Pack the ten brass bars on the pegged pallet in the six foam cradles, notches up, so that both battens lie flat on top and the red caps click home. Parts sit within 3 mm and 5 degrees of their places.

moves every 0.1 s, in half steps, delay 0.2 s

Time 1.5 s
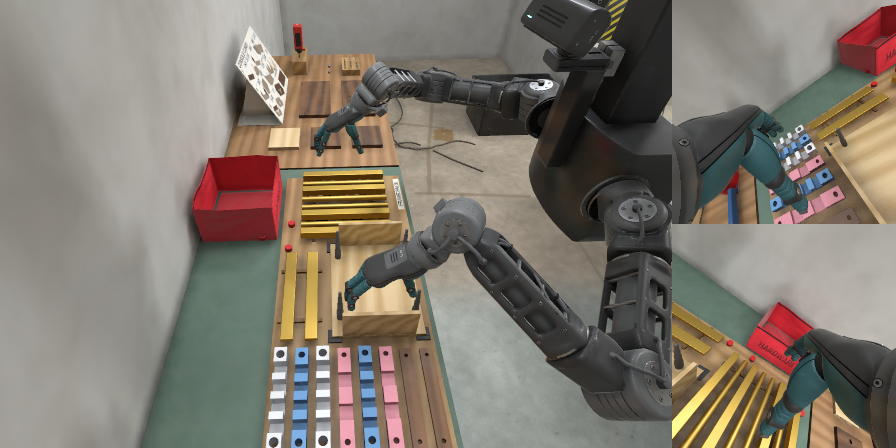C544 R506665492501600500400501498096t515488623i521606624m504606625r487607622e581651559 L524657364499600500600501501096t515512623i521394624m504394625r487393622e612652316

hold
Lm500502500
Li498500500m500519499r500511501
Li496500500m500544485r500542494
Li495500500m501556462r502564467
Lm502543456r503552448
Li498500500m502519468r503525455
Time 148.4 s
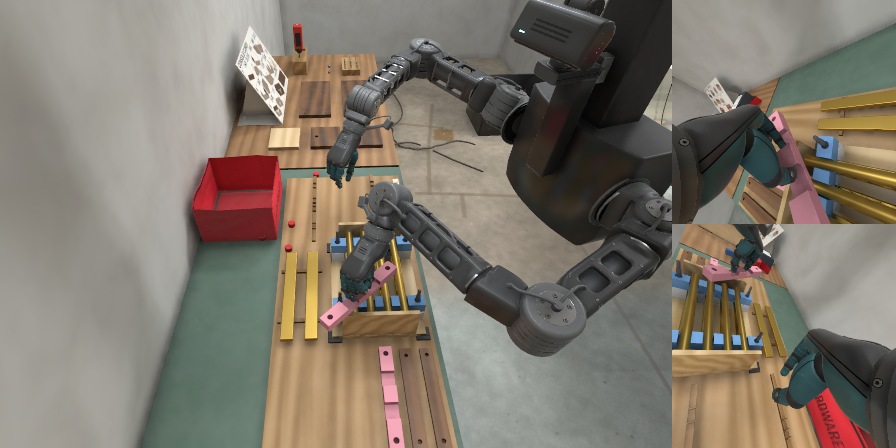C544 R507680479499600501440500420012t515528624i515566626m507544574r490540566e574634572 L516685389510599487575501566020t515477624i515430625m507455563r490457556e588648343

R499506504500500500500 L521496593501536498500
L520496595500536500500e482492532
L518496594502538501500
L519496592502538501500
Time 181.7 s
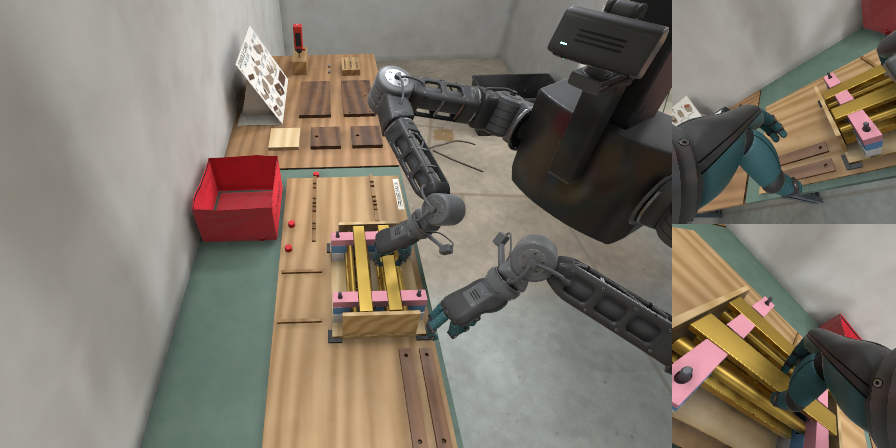C544 R535699418501599517400501498021t515521624i515569626m506545563r489543556e539621494 L561680360499600499596501526069t515493624i523409626m507410625r490460566e658646313

R426444521493474497500t500501500m500500506r500499506 Lt500498500i500511500m500510500
R410458524490470498500m500501504 Lt500498500i500505500m500505500
R400470527490470498500m500501503r500499504 Lt500501500i500501500m500501500
R400476528490472498500 Lt500495499i500502499m500502499r500500499
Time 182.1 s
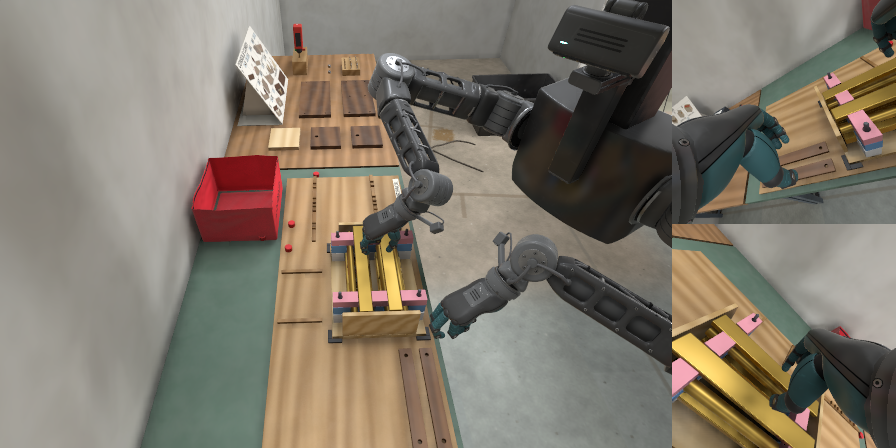C544 R525688420500599514401502486025t515518624i515575626m506543571r490542561e540618506 L561680360499600499596501526041t515480625i523424626m506425625r490460566e658646313

R398480528490472498500e512516560 Lt500501500i500501500m500501500r499500500
R398482528490470498500e511514549 Lt500496499i500503499m500503499r500500499
R403486525492472499500r500500501 Lt500501500i500499500m500499500r500500501
R412492523492476499500 Li500501500m500500501
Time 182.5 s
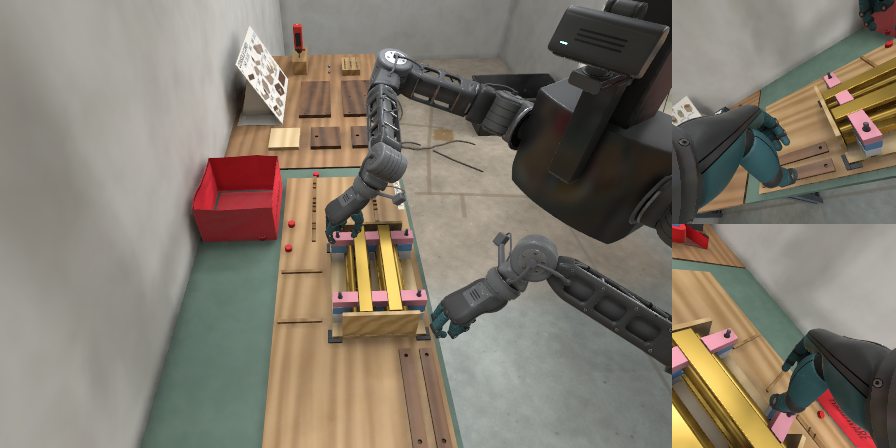C544 R504682426500600506407502464025t515519624i515575626m506543574r490541565e542621521 L561680360499600499596501526036t515478624i523427625m506427625r490460566e658646313

R441502516 Lm500499501
R471508508498496499500
R490506503
hold
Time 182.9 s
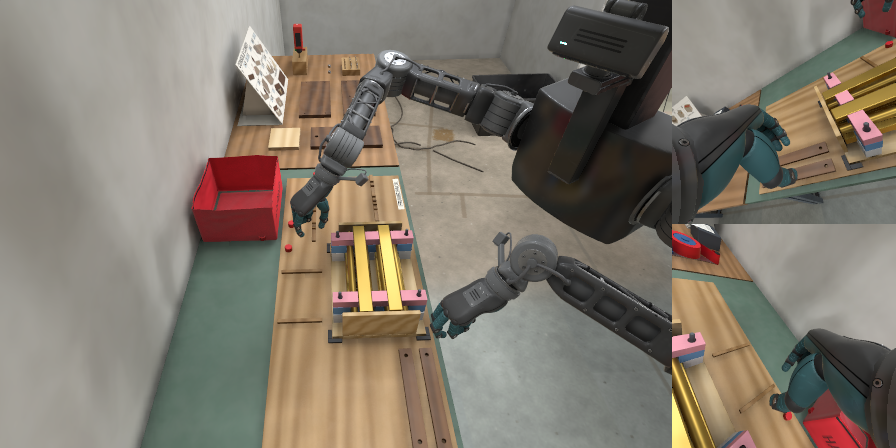C544 R486680431500600501414501449025t515519624i515575626m506543574r490541566e543625526 L561680360499600499596501526037t515479624i523427625m506427626r490460566e658646313

R500500500
hold
B500500499
B500500490
B500500473
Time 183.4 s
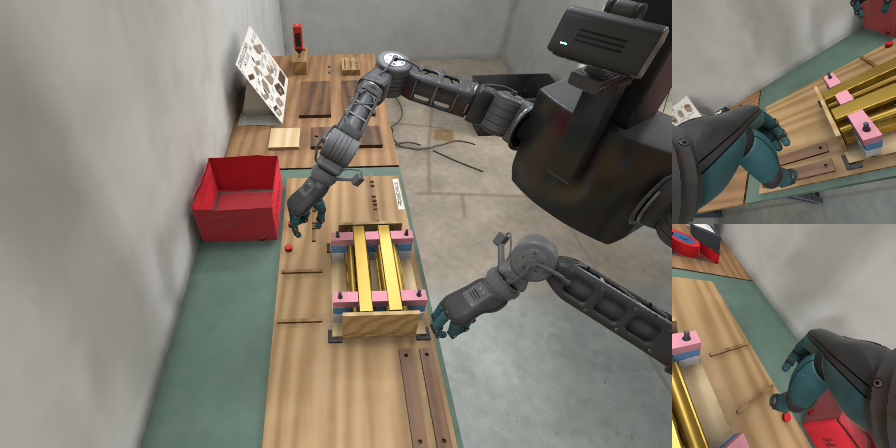C544 R485681431501600501414501449025t515519624i515575626m506543574r490541566e543625526 L561680360499600499596501526036t515479624i523428625m506427626r490460566e658646313

B500500455
B500500444
B500500440
B500500443
